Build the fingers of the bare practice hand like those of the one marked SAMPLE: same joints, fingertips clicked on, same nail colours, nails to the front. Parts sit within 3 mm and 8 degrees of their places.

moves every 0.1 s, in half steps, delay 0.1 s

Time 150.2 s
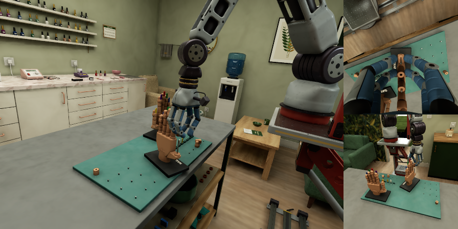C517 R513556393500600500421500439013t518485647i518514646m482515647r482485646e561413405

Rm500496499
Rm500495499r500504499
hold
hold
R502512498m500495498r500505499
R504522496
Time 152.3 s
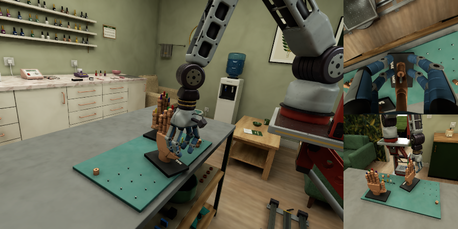C517 R513573393500600500421500439030t518477647i518523646m482523646r482477647e551424402

R500446500
R500422500
R498404500t500503500i500497500m500497500r500503500
R496394498t500503499i500496499m500496499r500505499
R477406497500494500500t500501500i500499500m500499500r500501500
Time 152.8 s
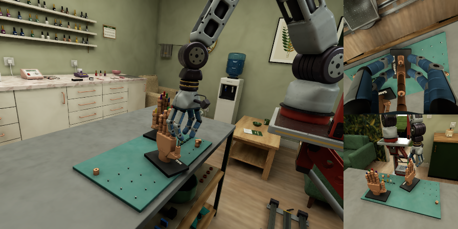C517 R513553393500600500421500439026t518479646i518521646m482521646r482479647e564411405

R447436490500484500500t500501500i500499500m500499500r500501500
R422484489500474500500t500504499i500495499m500495499r500506498
R416530486500466500500t500501500i500500501m500500501r500501500
R418556487500462500500r500499500
R422562489500462500500t500498501i500502501m500502501r500497501
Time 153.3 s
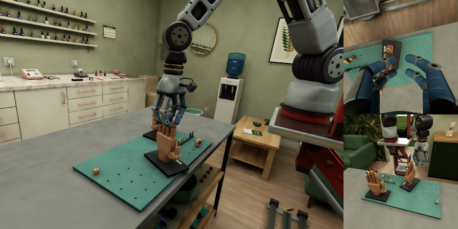C517 R498548390500600500434500425021t518482646i518518646m482519646r482482646e561413405

R426556490500462500500
R428554490500460502500
R428554490500460502500
R429554492500460502500
R427556492500460500500
